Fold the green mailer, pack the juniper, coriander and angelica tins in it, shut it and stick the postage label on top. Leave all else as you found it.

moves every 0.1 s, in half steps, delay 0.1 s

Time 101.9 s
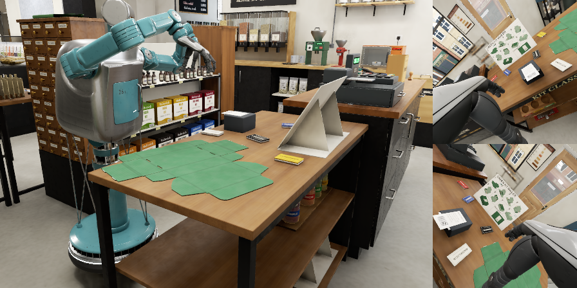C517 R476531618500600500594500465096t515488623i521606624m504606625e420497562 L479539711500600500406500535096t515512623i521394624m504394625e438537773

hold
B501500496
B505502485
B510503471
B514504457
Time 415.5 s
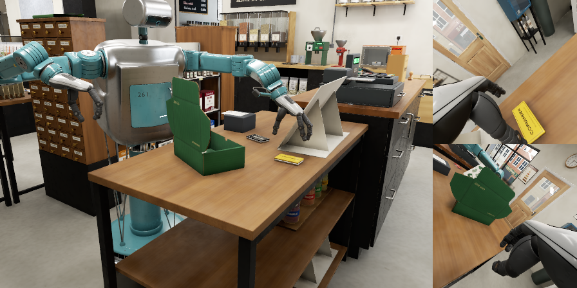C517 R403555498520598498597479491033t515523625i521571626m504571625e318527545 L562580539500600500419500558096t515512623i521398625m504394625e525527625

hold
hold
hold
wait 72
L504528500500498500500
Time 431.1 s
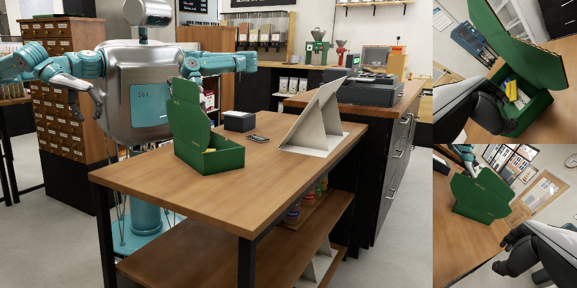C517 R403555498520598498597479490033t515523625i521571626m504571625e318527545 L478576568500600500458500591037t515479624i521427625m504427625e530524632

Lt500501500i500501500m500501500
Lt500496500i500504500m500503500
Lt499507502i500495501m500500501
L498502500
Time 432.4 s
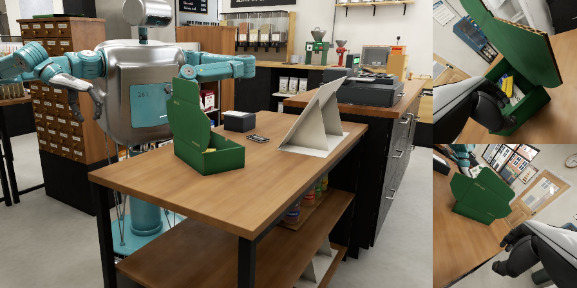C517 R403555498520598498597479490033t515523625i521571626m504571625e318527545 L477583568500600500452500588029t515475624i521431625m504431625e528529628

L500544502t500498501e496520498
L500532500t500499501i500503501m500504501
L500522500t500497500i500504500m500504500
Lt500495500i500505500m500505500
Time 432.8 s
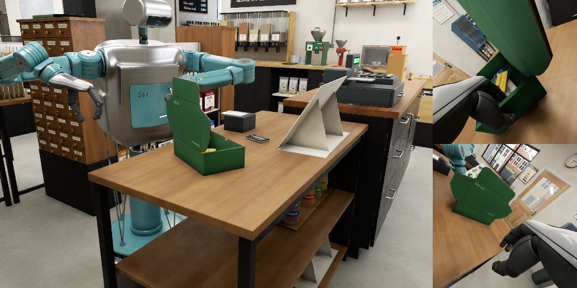C517 R403555498520598498597479491033t515523625i521571626m504571625e318527545 L477593568500600500452500588020t515470625i521435626m504435625e527533628

L500504500i500505500m500505500
Lt500496500i500505500m500505500
Lt500495500i500505500m500505500
Lt500499500i500505500m500505500
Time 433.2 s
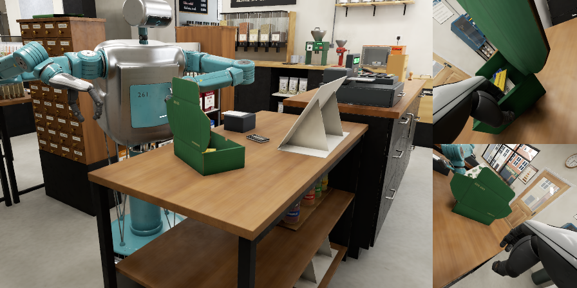C517 R403555498520598498597479491033t515523625i521571626m504571625e318527545 L477594568500600500452500588009t516465625i521441626m504441625e527534628

L502500500t500498500i500501500m500501500
L506500504500506500500t500492497i500504498m500502498
L514500508500516500500t501485495i500508497m500503498
L522500510500526500500t501482493i499511495m500505497
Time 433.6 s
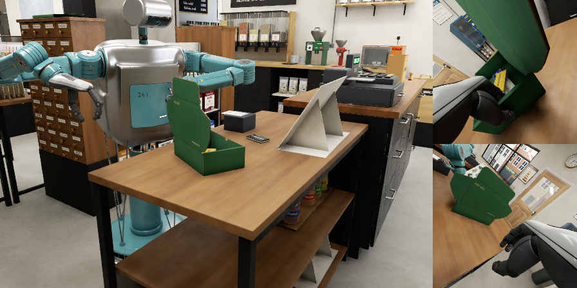C517 R403555498521598498597479490033t515523625i521571626m504571625e318527545 L478594568500600500455500589006t516464624i521443625m504443625e528534629

L528498510500534500500t501484494
L532498511500538500500t501484494i499512495m501506497
L534500509500540500500m501505498e529478556
L532500507500540500500
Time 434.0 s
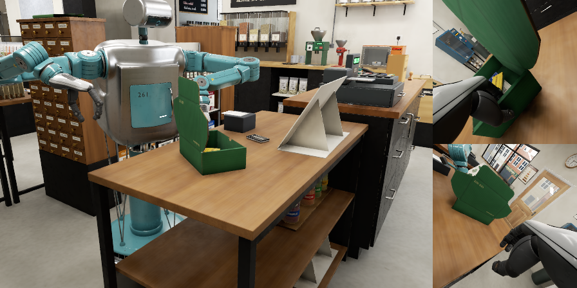C517 R403555498521598498597479491033t515523625i521571626m504571625e318527545 L483594570500600500474500597005t516462624i521443625m504444624e534532639

L532498505500538500500
L534498503500538500500
L534500499500538500500
L532500497500538500500t498484494m500502499
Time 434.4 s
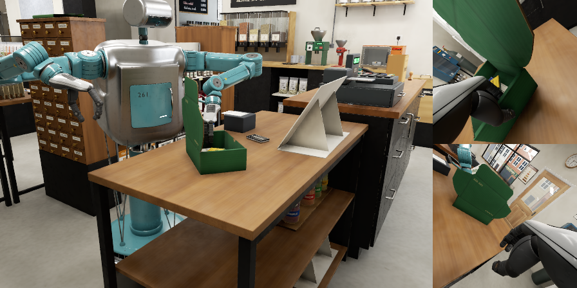C517 R403555498521598498597479491033t515523625i521571626m504571625e318528545 L491594571500600500506500600004t518463624i521442625m505446624e538528649

L532500495502540500500
L532500493502540500500
L532500489500538500500
L532500487500538500500t496484494m500501500e498486494
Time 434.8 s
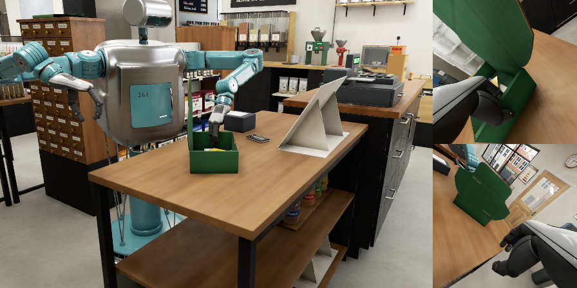C517 R403555498520598498597479490033t515523625i521571626m504571625e318528545 L497594570500600500533500594004t518463624i521442625m505446624e539524652

L530500484500540500500e496498488
L528500482500540500500e496514488
L524500482500540500500e494526480
L524500480500540500500
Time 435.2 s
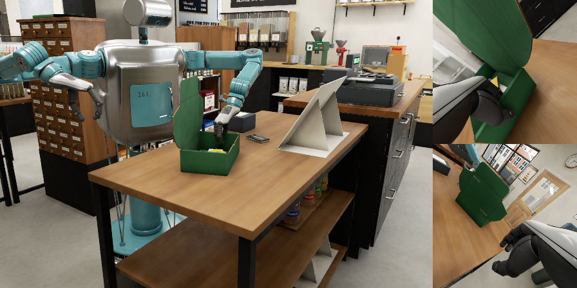C517 R403555498520598498597479491033t515523625i521571626m504571625e318527545 L503594566500600500557500582004t518463624i521442625m505446624e539524651

L522500478500540500500
L520500476500540500500
L518500474498540498500
L514498478498534498500
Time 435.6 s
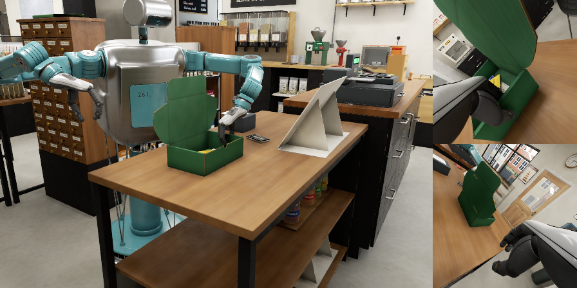C517 R403555498520598498597479491033t515523625i521571626m504571625e318527545 L507594562500600500575500566005t517463624i521442625m505445625e537530645

L510498482500526500500
hold
hold
Lt496484494
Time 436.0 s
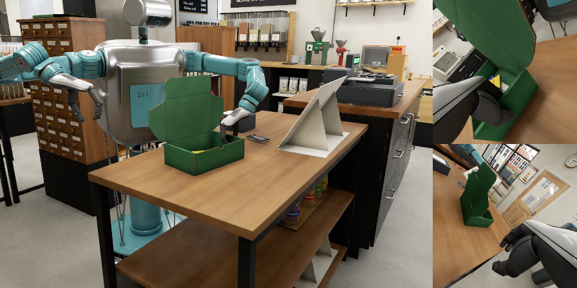C517 R403555498520598498597479491033t515523625i521571626m504571625e318527545 L510594559499600500586501551005t517463624i521442625m505445625e533533638

hold
hold
L500500500500502500500
hold
L500500498500508500500
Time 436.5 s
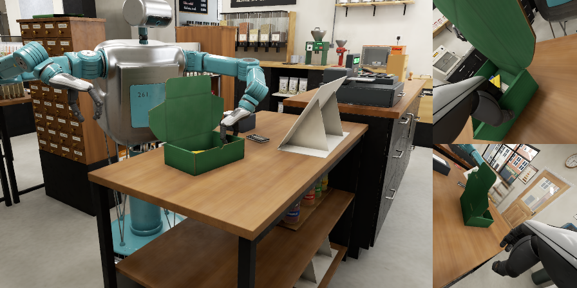C517 R403555498520598498597479491033t515523625i521571626m504571625e318527545 L510594559500600500586500551005t517463624i521442625m505445625e533533638

L500498498500516500500
L498498498500518500500
L498500498500518500500
L500500498500516500500
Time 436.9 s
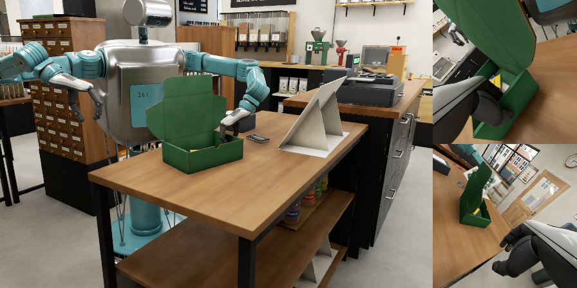C517 R403555498520598498597479490033t515523625i521571626m504571625e318527545 L510594558499600500590501543005t516463624i521442625m505445625e532534636

L500500498500512498500
hold
hold
hold
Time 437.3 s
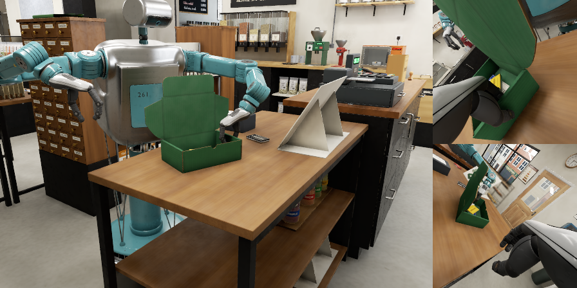C517 R403555498520598498597479491033t515523625i521571626m504571625e318527545 L509594558500600500593500536005t516463624i521442625m505445625e530534633

hold
hold
L502498500
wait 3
Lt498492498i500507498m500501500
Lt500499500i500501500m500501500
Lt500501500i500499500m500499500
Lt500501500i500498500m500498500
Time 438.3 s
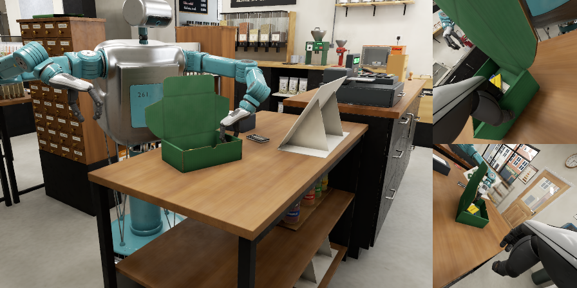C517 R403555498520598498597479491033t515523625i521571626m504571625e318527545 L510594558500600500593500536007t517464625i521441626m504444625e530534633

Lt499502499i500498499m500497499
Lt499502500i500497500m500497500
Lt499508499i500492499m500491500
Lt499510500i500491500m500489501
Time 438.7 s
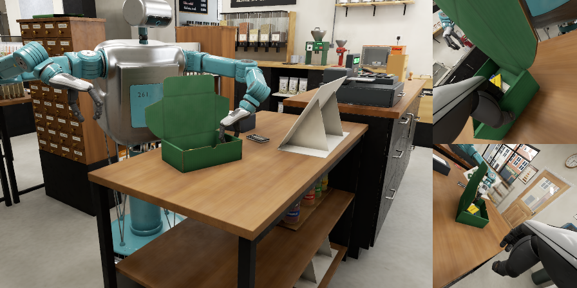C517 R403555498520598498597479491033t515523625i521571626m504571625e318527545 L510594558500600500593500536013t516466624i521438625m504441625e530534633

hold
hold
Lt500502500
hold
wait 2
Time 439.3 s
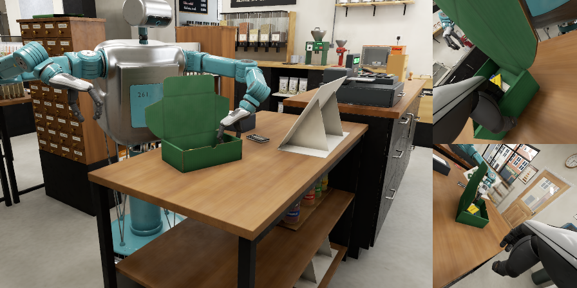C517 R403555498520598498597479491033t515523625i521571626m504571625e318527545 L510594558500600500593500536031t515476624i521430625m504431626e530534633

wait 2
L500484500e502486500
L500456500e504472502
L502430500e506462504
L502416500e504458504
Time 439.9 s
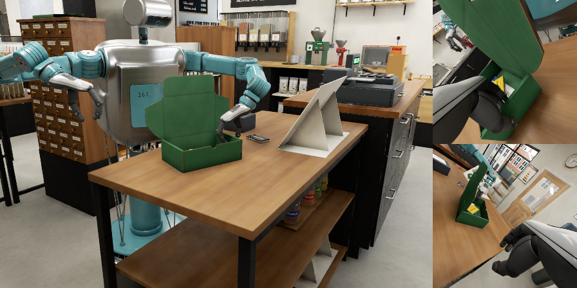C517 R403555498520598498597479491033t515523625i521571626m504571625e318527545 L510590558500600499593500536031t515476624i521430625m504431626e531531633

L504426502504494504500e504464506
L512450508508480510500
L520474512512470512500
L524480514514468514500
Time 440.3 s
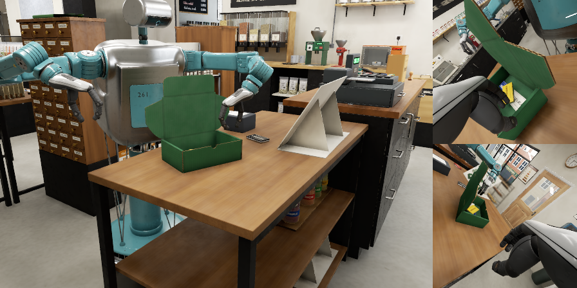C517 R403555498520598498597479490033t515523625i521571626m504571625e318527545 L511575559496600503590502544031t515476624i521430625m504430626e532524635

L522480514514468514500
L522480512512466514500
R506498504508504500500t500501500i500499500m500499501 L522482512512466512500
R514492510520510498500 L522482514512468514500
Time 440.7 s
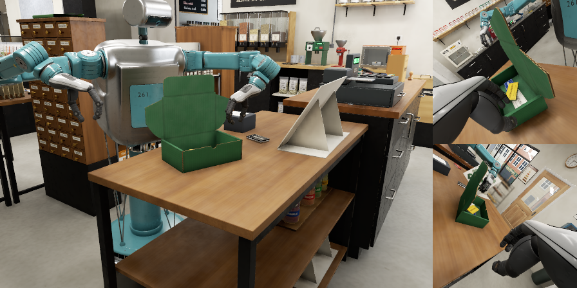C517 R403555498521598498597479491033t515523625i521571626m504571625e318527545 L515571562486599509578505562031t515476624i521430625m504430626e535524640

R522488512530514498500m500499500 L522482514514468514500e510488526
R524486514534516499500 L522482514514468514500e510488524
R526486516534516499500 L522480514514468512500e510490526
R524488516534516497500 L522482516512468512500e510492530
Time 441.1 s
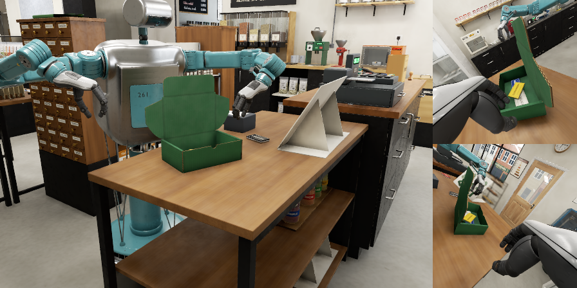C517 R407552502522596517595482476031t515524625i521570626m504570625e321529543 L520567565472595514559505581031t515476624i521430625m504430626e537522645

R524488516534516497500 L524480514512466514500e510492530
R522488516534516499500 L524480516512466514500e510490528
R524490514534516499500 L522482516514468514500
R524490514532516499500 L522482514512468514500
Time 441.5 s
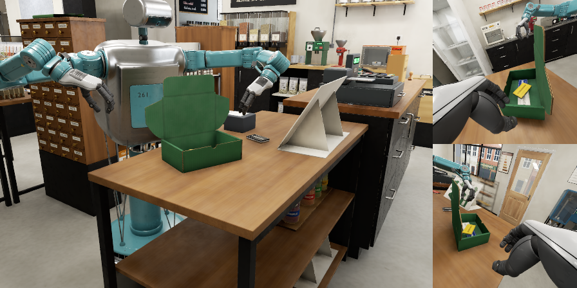C517 R412549506527589537592488462031t515524625i521570626m504570625e324529540 L524563569460590515537502593031t515476624i521430625m504430626e539520652

R522490516532516499500 L522482516512468512500
R524490518534516497500 L522482516512468512500
R524490518534518497500 L520480516512468514500
R524490518534518497500 L514480516510468516500
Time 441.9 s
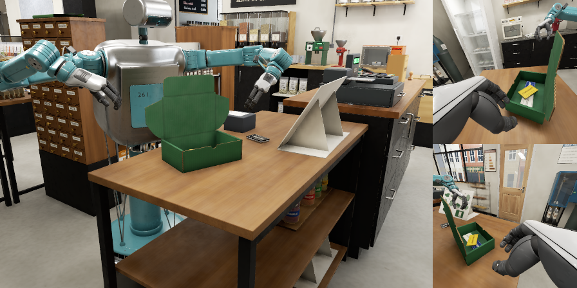C517 R418547510534577554586498449031t515524625i521570626m504570625e326530539 L528559572448585511515496599031t515476624i521430625m504430626e540518658

R522490520532516497500 L506478518506470520500
R522490524530518492500 L496478520500472522500
R522488530526520486500 L488476522496474526500e503502558
R519486536522522482500 L482476524494474526500e501500562
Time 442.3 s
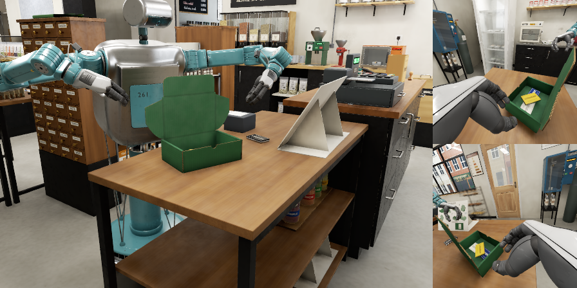C517 R423544515544562565579507439031t515524625i521570626m504570625e326531539 L528554575435576501494494600031t515476624i521430625m504430626e541518667

R519488540520524480500 L482476522492474526500
R521488542520526480500 L482478522492476528500
R521488544520526480500 L482478522492476528500
R521488544518524478500 L480478524492474528500
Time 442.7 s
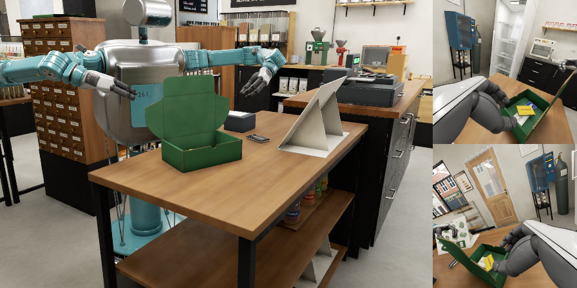C517 R428541523563545563568507427031t515524625i521570626m504570625e319529545 L524548579423562484477496597031t515476624i521430625m504430626e541519679

R525490544518522480500 L478476524492474528500
R533492547516520484500 L480476522492476528500
R547494549512514488500 L482478520494476526500
R561494551506508492500 L482480520494478524500
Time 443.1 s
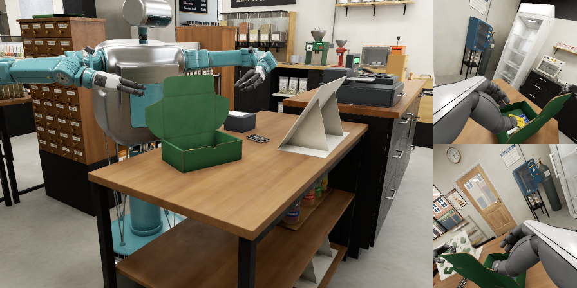C517 R434538533577529557557509418031t515524625i521570626m504570625e314527548 L519543583417544466461496592031t515476624i521430625m504430626e539522692

R561496545504504496500 L478482518494478522500
R540496527502502498500 L470484508494480520500
L458484495496484518500
R500500500 L438490475498490512500
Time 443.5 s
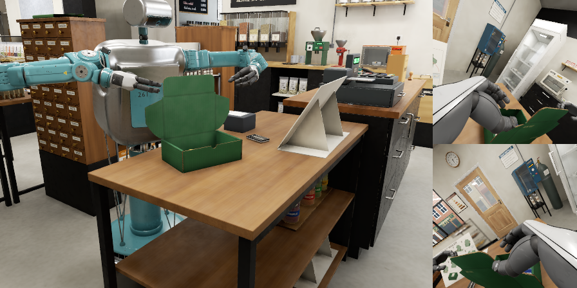C517 R444537540579526556556509417031t515524625i521570626m504570625e321531543 L515539585417531453449493586031t515476624i521430625m504430626e536524701

L431494463498494506500
L452498471
hold
L500500500
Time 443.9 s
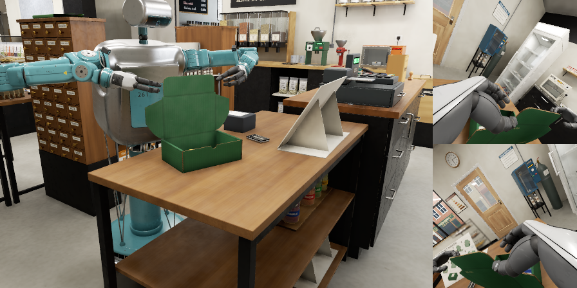C517 R444537540579526556555509417031t515524625i521570626m504570625e321531543 L503537579418526449445491583031t515476624i521430625m504430626e537521697

hold
hold
hold
R520500516t500504500i500496500m500497500 L480500488t500497500i500503500m500504500e506478480
R538500531t501504499i500497499m500499500 L460500475i500501500m500502500
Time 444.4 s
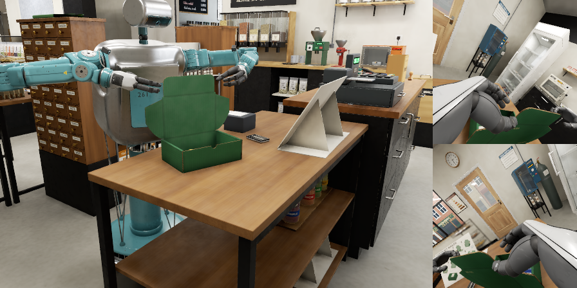C517 R445537540579526555555509417031t515524625i521570626m504570625e321531543 L503537579418526448445491583031t515476624i521430625m504431626e537521696

R542500531t501510497i500494498m500497499 L454498471500502502500t501491499i500505499m500503499e503430452
R534500523t500505500i500495500m500496500e534516479 L462500477t500497500i500504500m500505499
R522500514t500502501i500498501m500496500 L478500488500500500500t500497500i500504500m500505500
R512498508t499500501i500498501m500496500 L492500494t499498500i500503500m500504500
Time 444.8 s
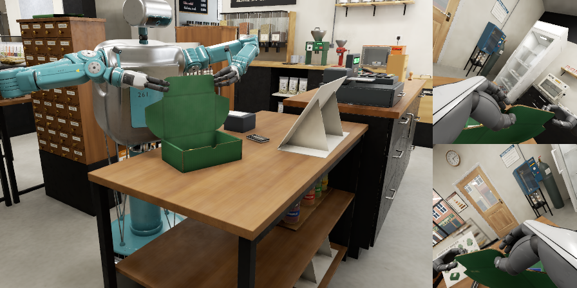C517 R452537546579526556555509417018t515531624i521563625m504566625e328535538 L494537574418525449446491583020t516470624i521435625m504436625e538508687

Rt500503500i500496500m500495500 L498502498t500497500i500504500m500504500
Rt500504500i500495500 Lt500497500i500504500m500505500
Rt500504500i500495500m500496500 Lt500497500i500504500
R500500500502502500500t500504500i500495500m500495500 L500500500502500500500t500497500i500504500m500505500
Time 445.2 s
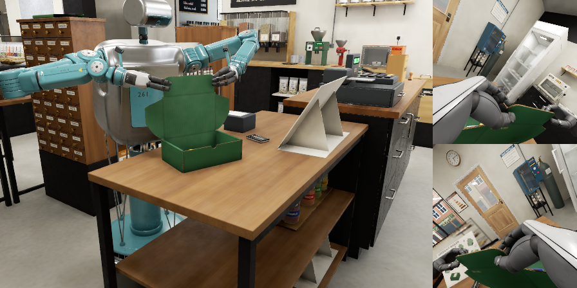C517 R453537547579526556555509417011t515534624i521559626m504560625e330536537 L494537574418525449445491583012t515467624i521439625m505441625e537503685

R504502494512502508500t500504500i500494500 L504502492514500508500t500497500i500504500m500505500
R508506486526500516500t500504500i500494500m500495500 L510504486526500516500t500497500i500504500m500505500
R512506482532498521500t500504500i500495500m500495500 L514506484532500521500t500497500i500504500m500505500
R512506484534500523500t500501499i500498499m501500500 L514506484532500523500t500501500i500504500m499500500
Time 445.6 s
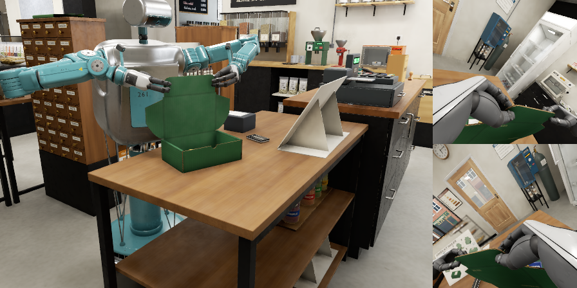C517 R454538545578525558554523419002t516537625i521553626m504555625e332535536 L495538572416525452447477581005t515465624i521444625m504446626e538507684

R510506484534500523500t500509497i499495498m501499499 L510506484532500523500i500505500m500500499
R510508484534500523500t501516494i499491495m500496497 L510510486534500523500t500493498i500502499m500503498
R510512484532500523500t502520492i499492495m500494497 L510512486534500521500t501485496i500505497m500506498
R508514486532500523500 L508512486534500521500t502479493i499508495m500508496
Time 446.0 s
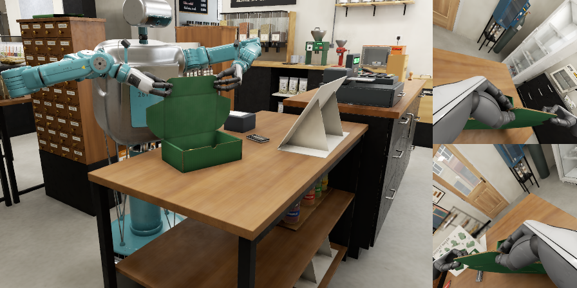C517 R456539542574522564548550428000t515537624i521549625m504555625e337534533 L497539569412522458453450573003t515465624i521449625m504446626e540510680

R508518486532500523500t502520492i499491496m500494497 L508516486534500521500t501481493m501509496
R506522486534500525500t502519493 L508520486534500523500i499505498m501509496
R506524488534500525500 L508522488534500523500e497492464
R504526490534500525500 L506524490536500521500m500507497e499494466
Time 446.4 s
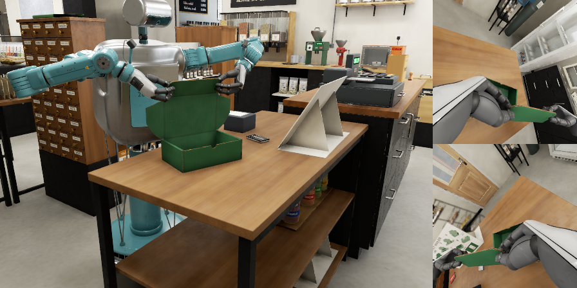C517 R458541540570517569539572442000t516538624i521550625m504554624e344534530 L498541567409517463463428559000t516463624i520451623m505448625e540510673

R504526492534500523500 L506522492534500521500e499506464
R504526492532500523500e528498490 L506524492534500521500i500507497e499516464
R504524494532500523500 L504524492534500521500e501520464
R502524496532500525500t499519493i499488495m501498500 L504524496534500521500e501524468
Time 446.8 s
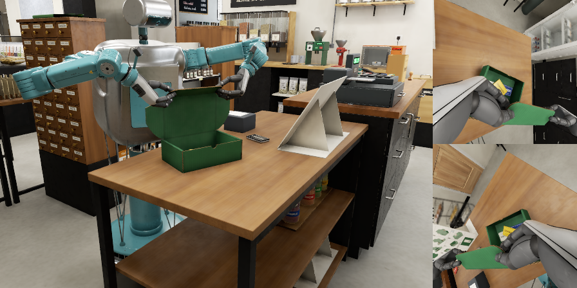C517 R459544538568511572526588461000t517539624i521551625m504552624e349535528 L499545565406511466475411539000t516463624i520450624m504449625e540510666

R500526498534500525500 L502524498534500521500e501528468
R500526498534500523500 L502524498534500521500m500503498e499528464
R500528500532500523500 L500524498534500521500e499536468
R498524502528500520500t499514495i499490496 L500522500530500518500t499487495i500506497m500502499e498538472
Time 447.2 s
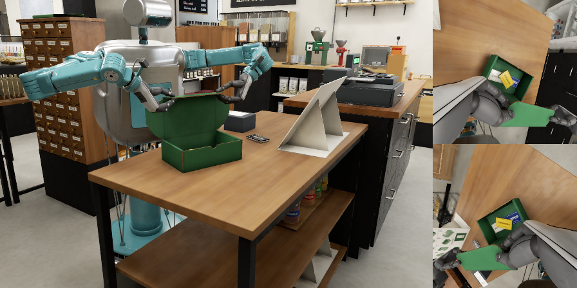C517 R459548538567504574511598484000t517539624i521552626m505552624e355535527 L500548565405504469490402516000t516463624i520449624m504450625e540516659

R500512500510500508500t499505499i500497499m500499500 L500512498510500506500t500496499i500502499m500501500
R500496496488500494500t500499500i500501500m500501500 L502496496488500492500t500501500i499500500m500499500
R496486496474500484500t500499500i500501500m500502500 L506486500476498482500t500501500i500499500m500498500
R492486494470500482500t500499500i500502500m500503500 L510484506472498480500t500501500i500498500m500497500
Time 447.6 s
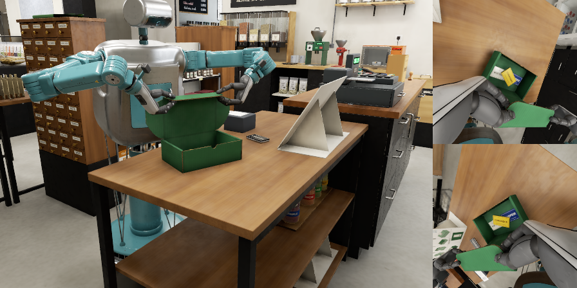C517 R459549538566504575509599487001t518537625i521553626m505552624e357536527 L500549565405503469492401513001t517465624i520448624m504450625e540520656

R482484488470500482500t500499499i500503500m500504500 L520484512470500480500t500501499i500497500m500497500
R470484482468500479500t499496499i500507500m500506500 L528484520468502479500t499505499i500493500m500493500
R460490479468496481500t498489499i500513500m500512501 L534488529470504478500t499511500i500487501m500485501
R454496479468492485500t498483499i500515500m500514501 L535494535474506476500t499514500i501484501m500486500
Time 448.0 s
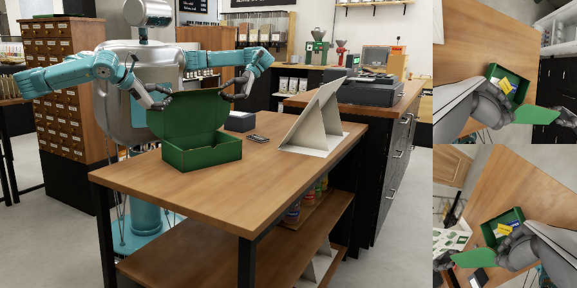C517 R455546535567511573523591466010t517533624i521558626m505557624e349535528 L504546568406511468478409534010t516469624i520443624m504444624e541520665

R452498479468490485500t498489500i500512500m500512501 L537498537474508476500t499508500i501488501m500487500
R450498481466490485500t499496500 L537500537474510476500m500493500
R454502483466492487500 L533502535474510476500
R458504487466492487500 L527504532476510476500i500499500
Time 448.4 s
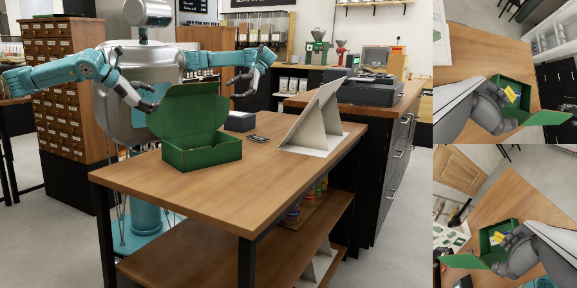C517 R445546531564522574534578447036t515520624i521572626m505571625e339534532 L512546575407522470465422552035t515479624i521429625m504429625e542521675

R468510493468492487500t500501500 L520510528476508474500
R474514498466494487500 L512514522476506474500e493500544
R480518502466496489500 L508516518476504474500
R482520504466496489500 L504518518476504474500
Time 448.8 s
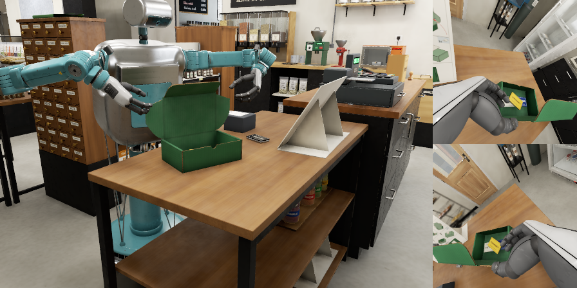C517 R438549529563534570543559432035t515521624i521572626m505572625e330533537 L516549581411534470455440566036t515479624i521429625m504428625e541523684

R484522504466496489500 L504522518476504474500
R484520502466496487500 L504522516476504472500
R482520504466496487500 L504520518476504472500
R482520504466496489500 L502520518476504474500
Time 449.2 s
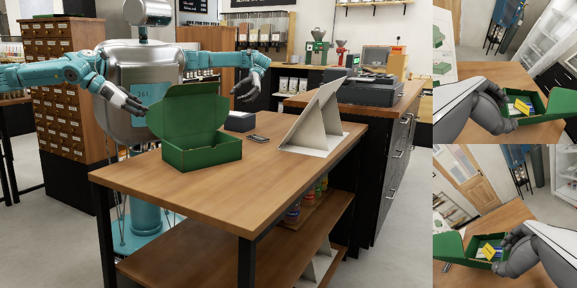C517 R435553530565545562549537421035t515521624i521572626m505572625e323532541 L517553584418545466447462576036t515479624i521429625m504428625e539524692

R482520504464496489500 L502520518474504474500
R484520504464496489500 L502522518476504472500
R482522506466496489500 L502520518476504472500
R484520506468496489500 L504518516478504476500
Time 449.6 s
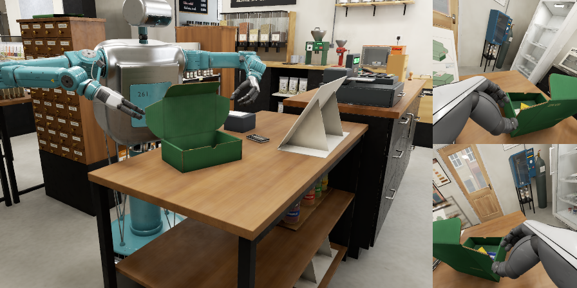C517 R431558530567554551554512417035t515521624i521572626m505572625e316529547 L518558588427554459444487582036t515479624i521429625m504428625e536526700

R490514504480498492500 L502514512486502486500
L500506504
R500502498500500500500
L500500498500500500500
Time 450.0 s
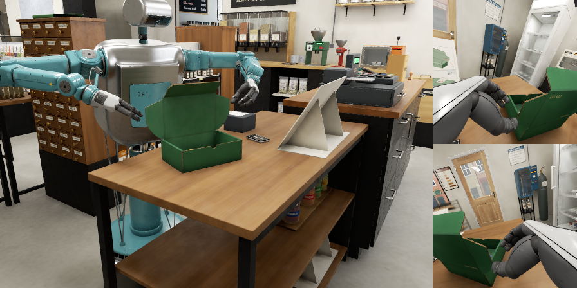C517 R429560531569557545555500417035t515521624i521572626m505572625e313528550 L518560589431557455445499583036t515479624i521429625m504428625e535527704

L500500500
R510498508t500505500i500495500m499496500 L490500492t500496500i500504500m500504500
R530500520 L472500478
R542500527t500506500i500494500m500495500 L460500469500502500500t500491500i500504500m500504500
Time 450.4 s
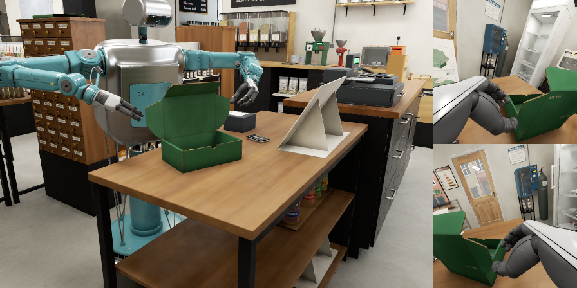C517 R431560532568557545555500417031t515524624i521570626m504570625e314528549 L517560588431557455445499583032t515477624i521431625m504430625e535527703

R542500525i500494500m500495500 L460500471t500497500i500504500m500504500
R532498519t500503500i500494500m500495500 L470500480500502500500t500497500i500504500m500504500
R518498512500496500500t500503500i500494500m500495500 L482500490500506500500t500498500i500504500m500504500
R508500504500494500500t500504500i500494500m500495500 L492500496i500504500m500504500
